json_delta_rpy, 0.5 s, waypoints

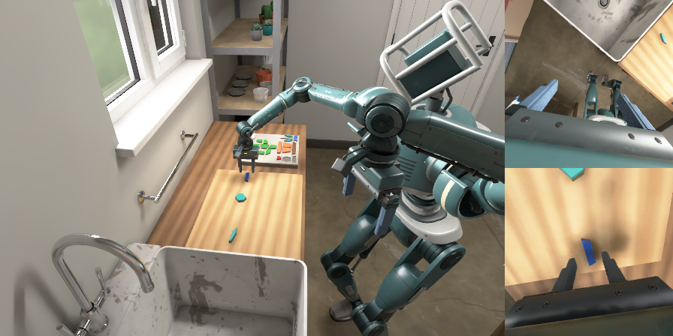R 450 -492 61, -1 0 -100, 92 -38 -1, 47. L 381 239 451, 0 0 -100, 0 -100 0, 110. Base. Camera 713 625 887, -20 -79 -58, -96 27 -3

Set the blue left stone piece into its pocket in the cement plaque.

{"right": {"position": {"x": 0.1, "y": 0.1, "z": -3.0}, "rotation": {"roll": 0.0, "pitch": -0.1, "yaw": 0.2}}, "left": {"position": {"x": -0.1, "y": 0.1, "z": -0.1}}, "base": {"forward": 0.1, "left": 0.2, "turn_left": 0.0}}
